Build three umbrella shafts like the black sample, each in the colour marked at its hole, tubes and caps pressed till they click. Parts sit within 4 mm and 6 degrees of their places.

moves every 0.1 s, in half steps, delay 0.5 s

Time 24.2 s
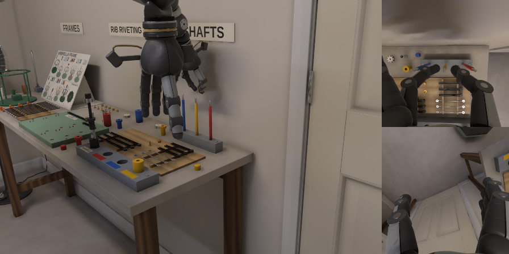C519 R486550406499600499467500594126t500425645i523574647m500574647r477574647e440437362 L502567546526592528560507421019t500519645i523397629m500482646r477397629e419469547

L499542502t500498500m500501500e505550496
L496540503t500495500m500504500
L496532503
L496522500t500495500m500504500
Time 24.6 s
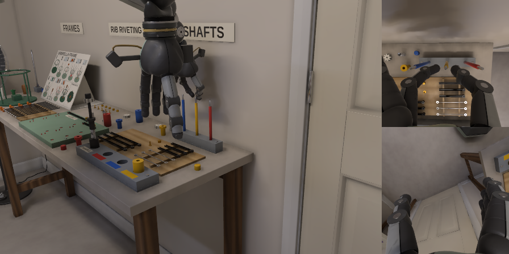C519 R486550406499600499467500594126t500425645i523574647m500574647r477574647e440437362 L500574545526592528560507421019t500519645i523397629m500482646r477397629e419471548

L497504501t500495500m500504500
Lt500495500m500504500
Lt500495500m500505500
Lt500497498i500501501m500504498r500501501
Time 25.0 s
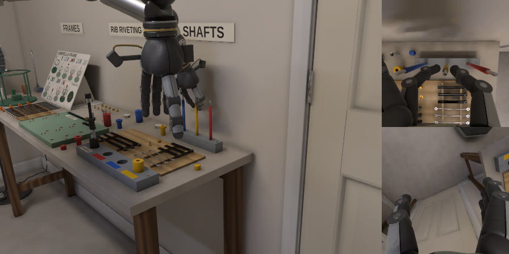C519 R486550406499600499467500594126t500425645i523574647m500574647r477574647e440437362 L500584545526592528560507421013t500516645i523397629m500485646r477397629e419481547

L497496501t500492496i500504503m500513494r500504503
L497480501t500487493i500506505m500521489r500506505e499502502
L496460500t500486493i500506505m500521489r500506505e497490510
L492444498i500506505m500521490r500506505e495474509
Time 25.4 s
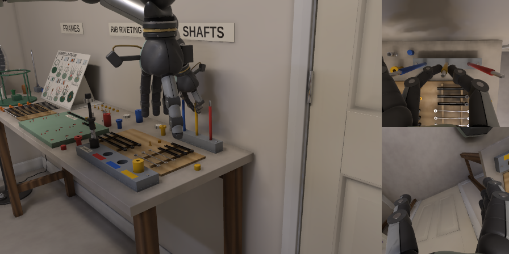C519 R486550406499600499467500594126t500425645i523574647m500574647r477574647e439437361 L500585545526592528560507421007t500512646i523397629m500487647r477397629e420481547

L488438489i500506505r500506505e496468507
L474440465i500507505r500507505
L460444441i500507505r500507505
L445462421e502466488
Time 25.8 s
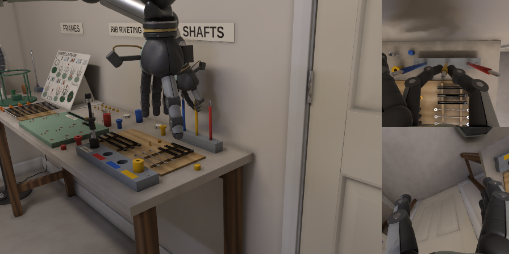C519 R486550406499600499467500594126t500425645i523574647m500574647r477574647e440437362 L500581545526592528560507421004t500511644i523402633m500489646r477402633e419480549

L443468418i500505503r500505503e504466480
L440476414
L440482411e511478465
L441488412i500503501r500503501e512466450
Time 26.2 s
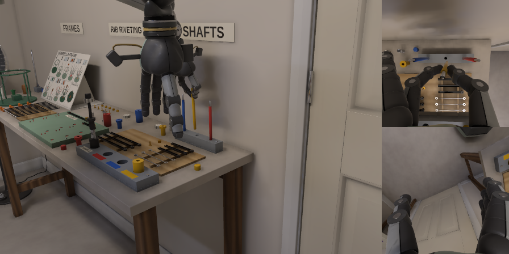C519 R486550406499600499466500594126t500425645i523574647m500574647r477574647e439437361 L497570540526592528560507421004t500511644i523408638m500489646r477408638e418474551

L441490412e513464441
R497498501 L441492412i500503502r500503502e511466435
L440496411i500505502r500505502e510474432
L440500414e508474424
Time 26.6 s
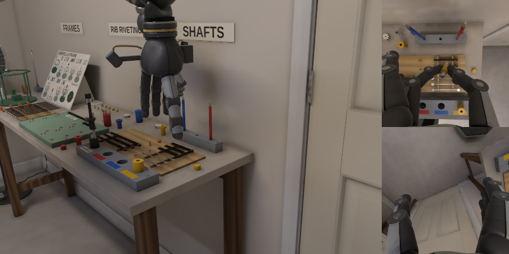C519 R486550406499600499467500594126t500425645i523574647m500574647r477574647e440437362 L483564519526592528560507421004t500511644i523414642m500489646r477414642e418465547

L440506414i500502501r500502501e508486424
L442512415i500502501r500502501
L447518422
L460524444
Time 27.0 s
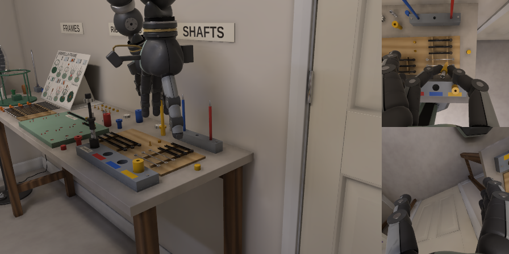C519 R486550406499600499467500594126t500425645i523574647m500574647r477574647e440437362 L473562502526592528560507421004t500511644i523417643m500489646r477417643e420459537

L474526465
L487516486
hold
hold
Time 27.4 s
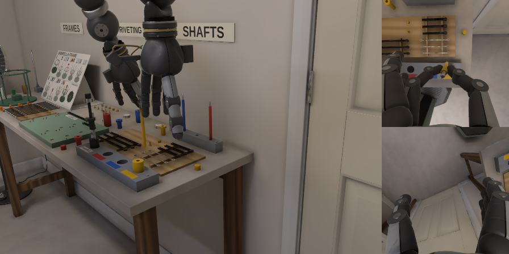C519 R486550406499600499467500594126t500425645i523574647m500574647r477574647e440437362 L459565481526592528560507421004t500511644i523422645m500489646r477422645e422456519

hold
L497498501
hold
L499500502
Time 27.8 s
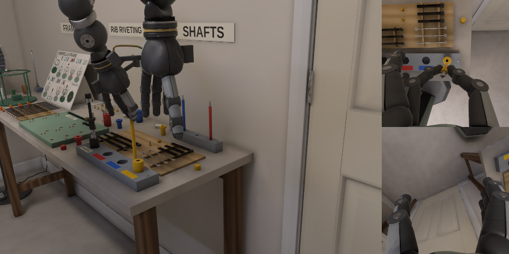C519 R486550406499600499467500594126t500425645i523574647m500574647r477574647e440437362 L456569476526592528560507421004t500511644i523422645m500489646r477422645e423460514

L503500506
L505502507
L502504505
L499508502
L499508502
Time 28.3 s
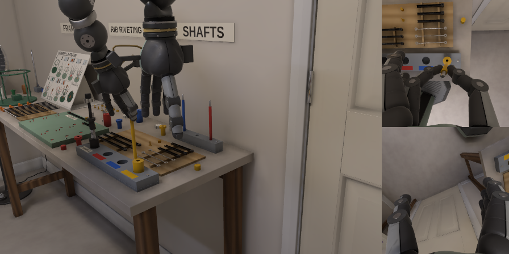C519 R486550406499600499467500594126t500425645i523574647m500574647r477574647e440437362 L456569476526592528560507421004t500511644i523422645m500489646r477422645e423460514

L497510501
L497510501
L497510501
L496508503
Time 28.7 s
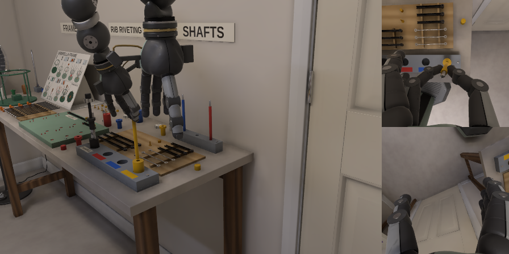C519 R486550406499600499467500594126t500425645i523574647m500574647r477574647e440437362 L457570477526592528560507421004t500511644i523422645m500489646r477422645e423461515

L496508503
L497508501
L497510501t500493497m500511495
L497510501t500500499m500501500
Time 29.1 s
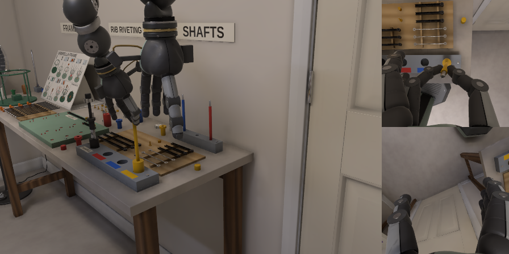C519 R486550406499600499467500594126t500425645i523574647m500574647r477574647e440437362 L457572477526592528560507421004t500511644i523422645m500489646r477422645e423462514

L497506501t500501500m500499500
L497502501
Lt500501500m500499500
hold
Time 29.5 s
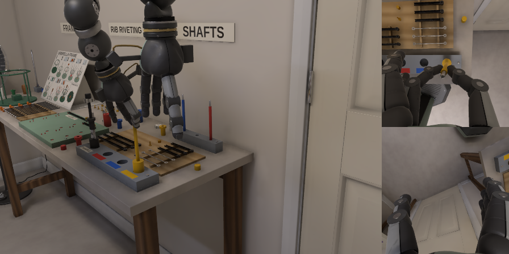C519 R486550406499600499467500594126t500425645i523574647m500574647r477574647e440437362 L457575477526592528560507421004t500511644i523422645m500489646r477422645e424464514

Lt500505500i500498499m500496500r500498499
Lt500507500i500487493m500494500r500487493
Li500486492m500495500r500486492
Li500486492m500498500r500486492
Li500487491r500487491
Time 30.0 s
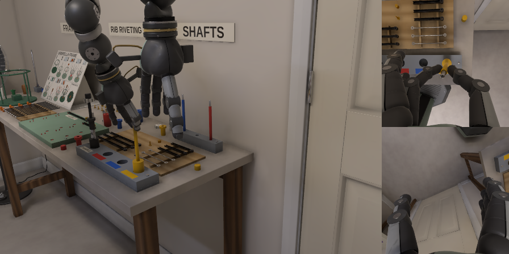C519 R486550406499600499467500594126t500425645i523574647m500574647r477574647e440437362 L457576477526592528560507421009t500513645i523422645m500487646r477422645e424465514

Li500489492r500489492
hold
Li500496496r500496496
L496496503
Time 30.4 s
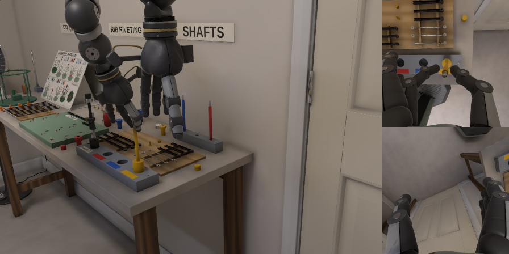C519 R486550406499600499467500594126t500425645i523574647m500574647r477574647e440437362 L457576477526592528560507421020t500519645i523409638m500482646r477409638e424465514

L496480503r500497497
L497458501r500498498
L497438501
L496424503t500502500m500498500e485442503
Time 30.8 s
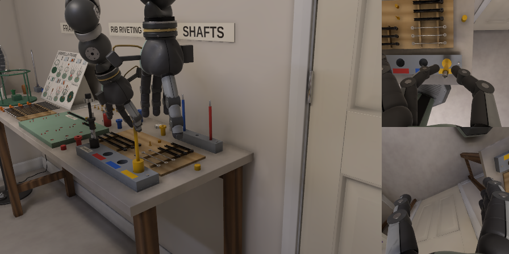C519 R486550406499600499467500594126t500425645i523574647m500574647r477574647e440437362 L457576477526592528560507421020t500520645i523399631m500482646r477400631e424465514

L499434518t500503500m500497500e478428499
L502450538503498499500r500497498e478436511
L506470567503494499500e484464537
L512484594501492498500r500496496
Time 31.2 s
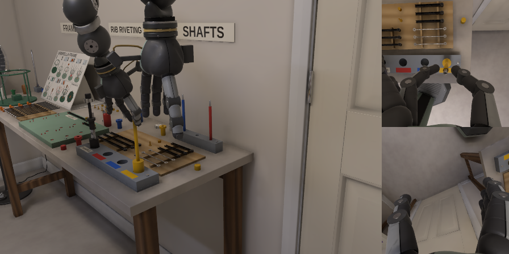C519 R486550406499600499467500594126t500425645i523574647m500574647r477574647e440437362 L457568477526592528560507421020t500520645i523398629m500482646r477402633e423459515

L514496606502492497500r500497497
L513504608504492497500
L512510603504492497500
L512512603503490495500e492518569
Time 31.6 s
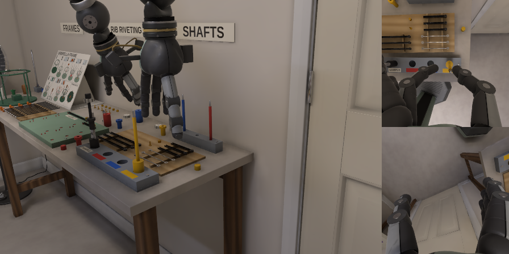C519 R486550406499600499467500594126t500425645i523574647m500574647r477574647e440437362 L458557483526592529561508421025t500522645i523398629m500479646r477401633e419448516

L513516601503490495500e490520563
L514520606505488496500
L513524604505488496500
L513526604505490496500e487534559
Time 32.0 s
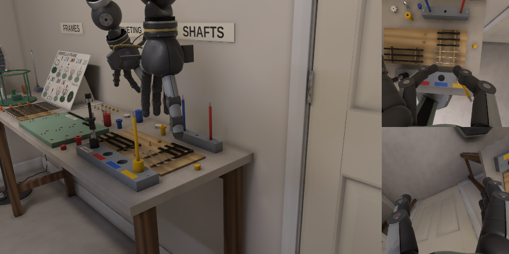C519 R486550406499600499466500594126t500425645i523574647m500574647r477574647e440437362 L462558508526591533567508426026t500523645i523398629m500479646r477398629e416446535

L513528599503490495500e485554572
L513532601503488495500e486554563
L512538603505488496500e484552553
L513540596505490496500e485558547
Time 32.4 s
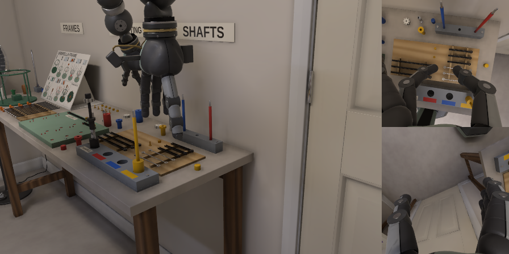C519 R486550406499600499467500594126t500425645i523574647m500574647r477574647e440437362 L465562528526589537572508431026t500523645i523398629m500479646r477398629e414448545

L513544592505490496500e483568548
L512550594503490495500e482572545
L510558588503492495500e481574538
L509564583503492495500e486574529
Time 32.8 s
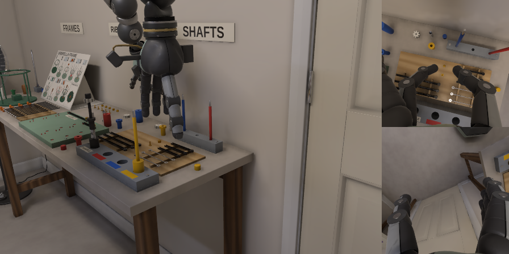C519 R486550406499600499467500594126t500425645i523574647m500574647r477574647e440437362 L468569550525587542578507438026t500523645i523398629m500479646r477398629e410457559

L508572568503492495500e490572513
L508580555502492497500e502568497
L504572534502494497500e507556488
L501556514e509544484
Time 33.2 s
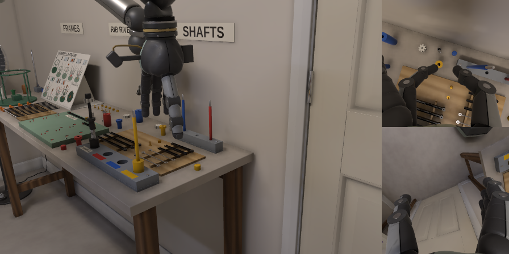C519 R486550406499600499467500594126t500425645i523574647m500574647r477574647e440437362 L471579570524586546583507444026t500523645i523398629m500479646r477398629e406470569

L501526503501500498500e507524488
hold
hold
hold
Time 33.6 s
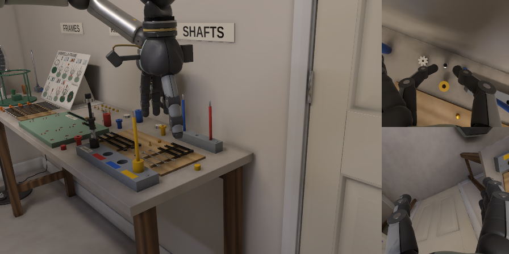C519 R486550406499600499467500594126t500425645i523574647m500574647r477574647e440437362 L473596584522584549586507449026t500523645i523398629m500479646r477398629e404485573

L497498501
L499504502
L500518504
L500530504
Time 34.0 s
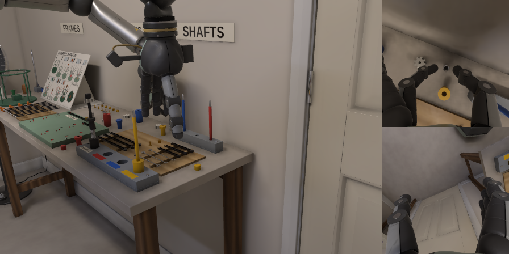C519 R486550406499600499467500594126t500425645i523574647m500574647r477574647e440437362 L474601585523584550586506450026t500523645i523398629m500479646r477398629e405491571

L499534502e501538489
L498534499t500498500m500503500e498542492
L497528501t500496500m500505500
L497520501
Lt500496500m500505500
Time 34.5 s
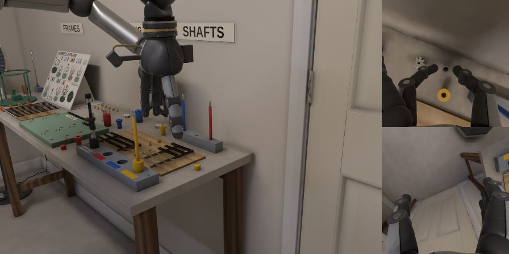C519 R486550406499600499467500594126t500425645i523574647m500574647r477574647e440437362 L474603585523584550586506450026t500523645i523398629m500479646r477398629e405492571

Lt500496500m500505500
Lt500496500m500505500
Lt500496500m500505500
Lt500501500m500501500
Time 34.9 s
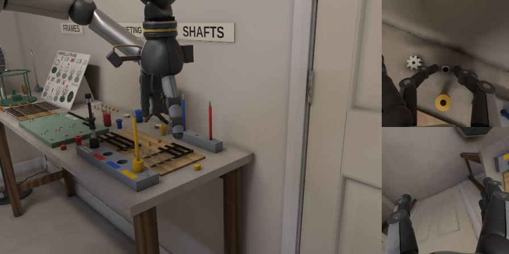C519 R486550406499600499467500594126t500425645i523574647m500574647r477574647e440437362 L474610586523584550586506450023t500522645i523398629m500481646r477398629e404499569

L498490499t500496499i500501501m500507497r500501501
L497470498t500492497i500504504m500514494r500505505
L495444493500504500500t500488495i500506505m500517492r500506505
L495420481500508500500i500506505r500506505
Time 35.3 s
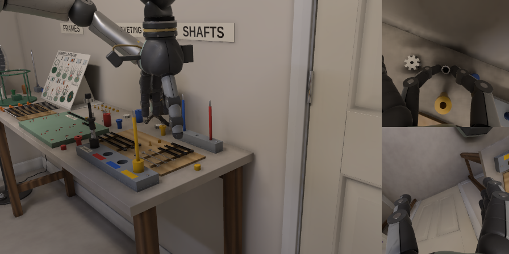C519 R486550406499600499467500594126t500425645i523574647m500574647r477574647e440437362 L474612586523584550586506450013t500517645i523398629m500486647r477398629e405500569

L490408465500510500500t500488496i500506505m500516493r500506505
L488408448500512500500t500489496i500506505r500506505
L487416438500514500500i500507505r500507505
L485422428500514500500
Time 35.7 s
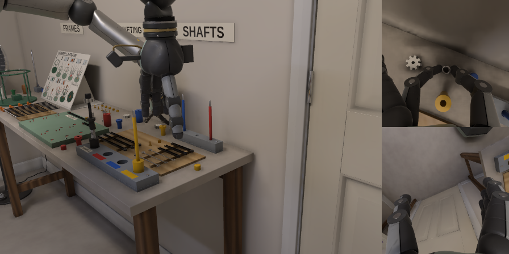C519 R486550406499600499467500594126t500425645i523574647m500574647r477574647e440437362 L474609585523584549586506450011t500517645i523399630m500488646r477399630e404498570

L485432421500514500500
L483438415502516501500i500504502r500503502
L484444413500516500500i500505503r500504502e523454471
L483448411500516500500e530444459
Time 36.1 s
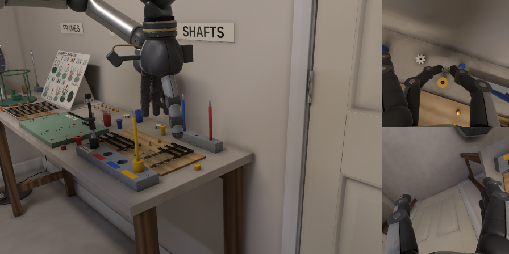C519 R486550406499600499467500594126t500425645i523574647m500574647r477574647e440437362 L472589576527584547581506442009t500516644i523406637m500488646r477407637e401483576

L481452407500518500500i500505503e530434450
L482456405499518502500r500504502e531434440
L482458405499516502500e531438432
L480462404500516500500i500501500r500504502e527438426
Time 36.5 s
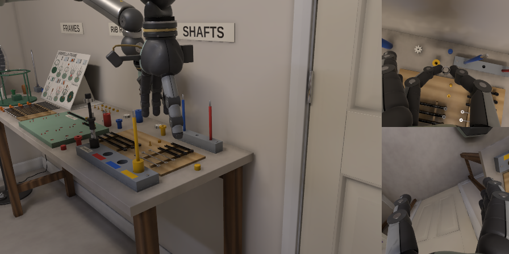C519 R486550406499600499467500594126t500425645i523574647m500574647r477574647e440437362 L470574559533583544574506433009t500516644i523413641m500488646r477412640e403474573

L481466402500518500500e523448426
L481468402499518502500r500503501e520456424
L479472401499516502500i500502501e517458420
L479474401500516500500e515466419
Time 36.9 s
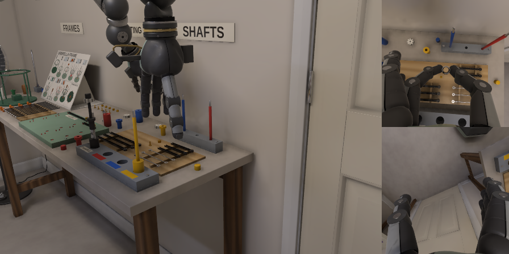C519 R486550406499600499467500594126t500425645i523574647m500574647r477574647e440437362 L467564538539584539565506424009t500516644i523418644m500488646r477416643e410460561

L479478399500516500500i500503501r500502501e510464412
L481482395500516500500e508470408
L480488400500514500500e509488418
L481498402500512500500e511506423
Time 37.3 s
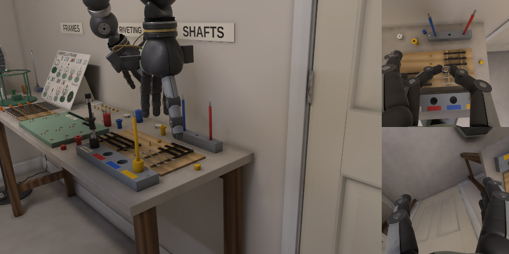C519 R486550406499600499467500594126t500425645i523574647m500574647r477574647e440437362 L463557517543584534554506416009t500516644i523418644m500488646r477420644e414449544

L484508413500510500500
L489520441498506499500
L492520468498504499500
hold
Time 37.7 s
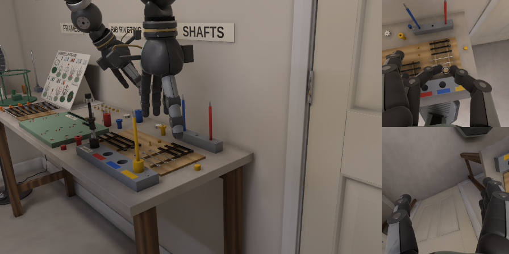C519 R486550406499600499467500594126t500425645i523574647m500574647r477574647e440437362 L460553497546584529545506411009t500516644i523422645m500488646r477422645e416443529

hold
hold
hold
L486498497
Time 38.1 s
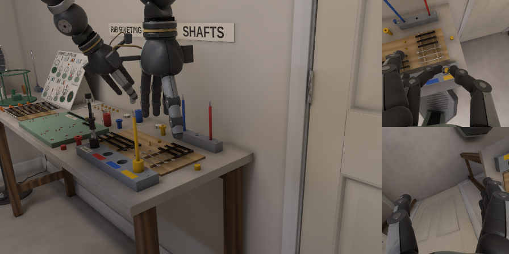C519 R486550406499600499467500594126t500425645i523574647m500574647r477574647e440437362 L457556478549584526539506408009t500516644i523422645m500488646r477423645e418446513

L474500493
L470500492
L473498492
L481498496
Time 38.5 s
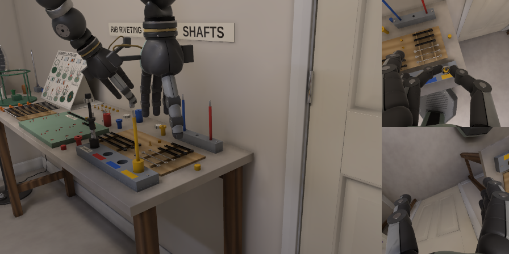C519 R486550406499600499467500594126t500425645i523574647m500574647r477574647e440437362 L457556477549584525538506408009t500516644i523422645m500488646r477423645e418447513

hold
hold
hold
hold
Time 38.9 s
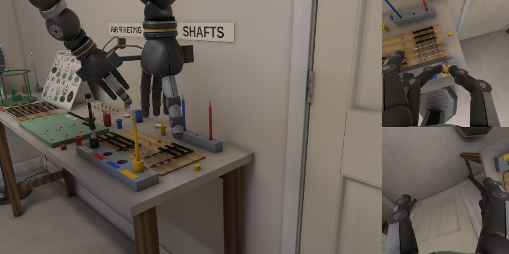C519 R486550406499600499467500594126t500425645i523574647m500574647r477574647e440437362 L452556476549583525538506408009t500516644i523422645m500488646r477423645e418446511

L502498501
L505498503
L506500506
L506500506
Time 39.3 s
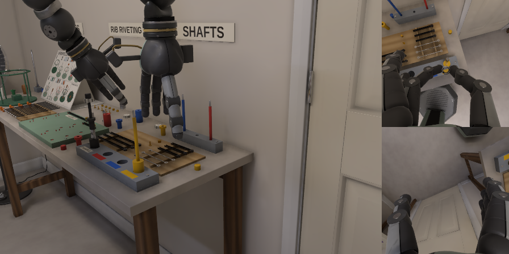C519 R486550406499600499467500594126t500425645i523574647m500574647r477574647e440437362 L451556475549583525538506408009t500516644i523422645m500488646r477423645e418446511

L507500504
L507498504
L507498504
L506498506500500500500
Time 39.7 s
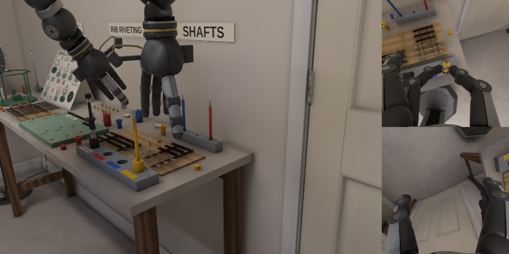C519 R486550406499600499467500594126t500425645i523574647m500574647r477574647e440437362 L452556476549584525538506408009t500516644i523422645m500488646r477423645e418446511

L506500506
L507500504
L507500504
L506502506
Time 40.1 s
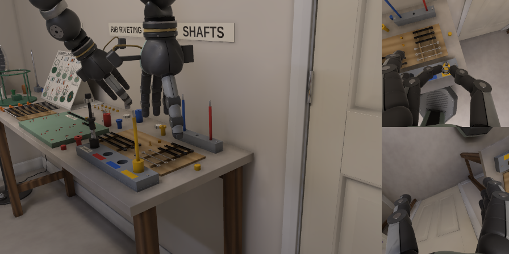C519 R486550406499600499467500594126t500425645i523574647m500574647r477574647e440437362 L454557476549584525538506408009t500516644i523422645m500488646r477423645e418447512

L503504504
L499508502
L497508501
L497508501
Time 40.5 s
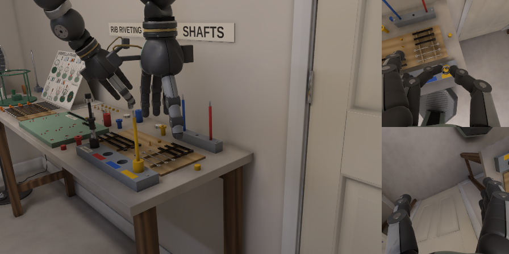C519 R486550406499600499467500594126t500425645i523574647m500574647r477574647e440437362 L456557477549584525538506408009t500516644i523422645m500488646r477423645e419447513

L497510501
L497510501
L497508501
L496508503
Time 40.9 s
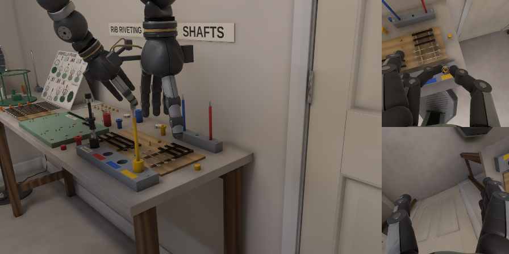C519 R486550406499600499467500594126t500425645i523574647m500574647r477574647e440437362 L457558478549584525538506408009t500516644i523422645m500488646r477423645e419448513

L496508503
L497510501
L497510501
L497508501
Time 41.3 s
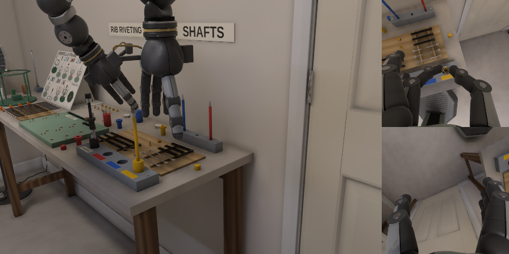C519 R486550406499600499467500594126t500425645i523574647m500574647r477574647e440437362 L457561478549584525538506408009t500516644i523422645m500488646r477423645e420450512

L497508501
L496508503
L496504503
hold
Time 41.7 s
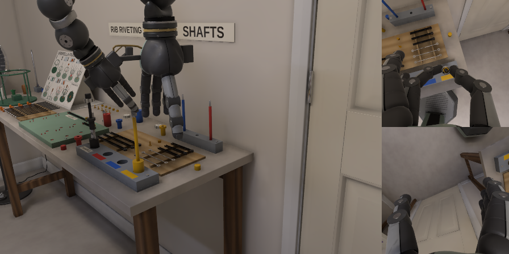C519 R486550406499600499467500594126t500425645i523574647m500574647r477574647e440437362 L457563478549584525538506408009t500516644i523422645m500488646r477423645e420452512

hold
L497512501
L497530501
L497548501e515552502
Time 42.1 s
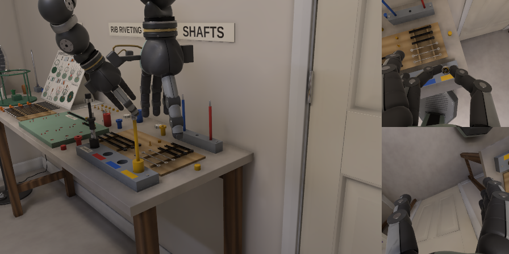C519 R486550406499600499467500594126t500425645i523574647m500574647r477574647e440437362 L457565478549584525538506408009t500516644i523422645m500488646r477423645e421453511

L497562501e518568505
L496570503e515572502
L496570503e512578507
L496566503e509580512
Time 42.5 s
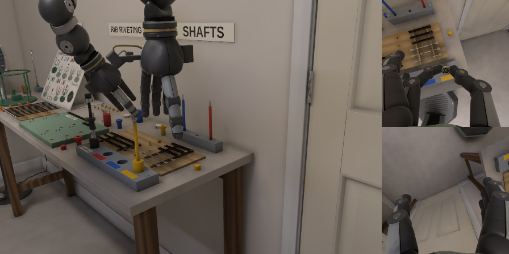C519 R486550406499600499467500594126t500425645i523574647m500574647r477574647e440437362 L457566478549584525538506408009t500516644i523422645m500488646r477423645e421454511

L496564503t500491497i500501500m500512496e507580516
L497552501t500497499i500501500m500504499e501564510
L496538503t500501500i500499500m500500499e498550508
L496518503i500499500m500500499e498530508
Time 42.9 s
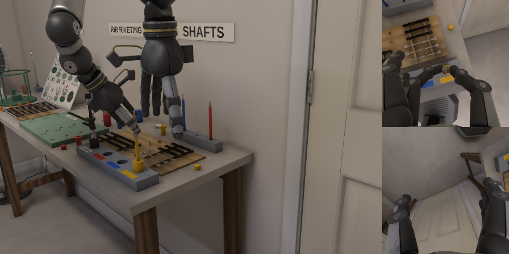C519 R486550406499600499467500594126t500425645i523574647m500574647r477574647e440437362 L457581478549584525538506408009t500516644i523422645m500488646r477423645e425471511

Lt500501500m500500499
Lt500501500m500499500
Lt500503500m500498500
L497498501t500506500i500492496m500494500r500492496
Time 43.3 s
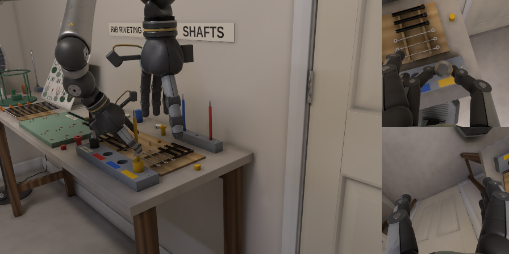C519 R486551406499600499467500594126t500425645i523574647m500574647r477574647e440437362 L457594478549584526538506408011t500516645i523423645m500487647r477423645e425485514

L497496501t500505500i500486492r500485492
L497478501t500502500i500484490r500484491
L497456501i500487491r500486491
L496434500i500489492r500489492
